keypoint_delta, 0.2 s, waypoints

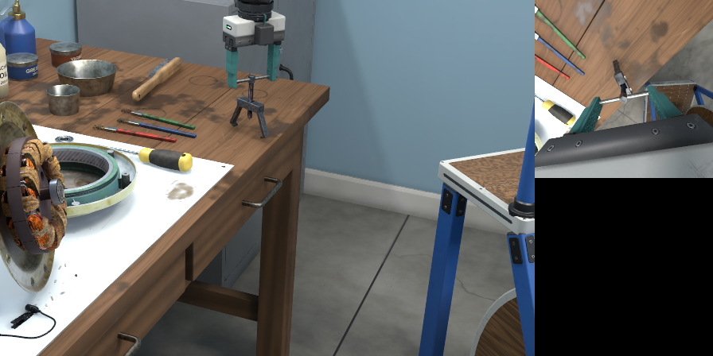R -5 566 1642, 0 100 0, 83 0 56, 80. Camera 686, 2 43 90, 100 -4 0

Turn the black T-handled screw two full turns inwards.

R500499500528500478472500522
